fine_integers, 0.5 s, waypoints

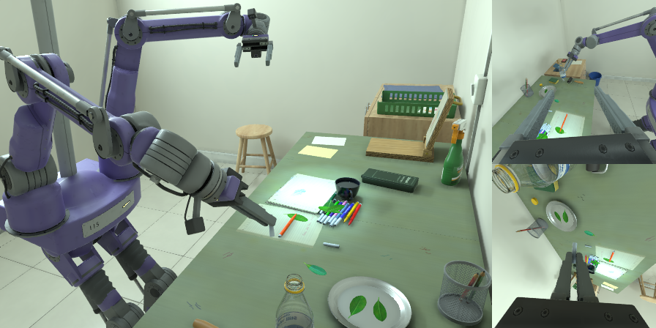R 657 -200 231, 46 53 -71, -89 28 -37, 8. L 443 253 457, 27 -90 -35, -96 -28 0, 80. Camera 896 -767 617, -40 83 -40, 91 41 -6
65684,-19968,23065,-15261,18086,1492,774,44327,25313,45738,17173,-12800,11838,8000

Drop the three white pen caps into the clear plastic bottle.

71499,-29876,25888,-9371,19656,3469,0,44345,25308,45731,17174,-12803,11832,8000
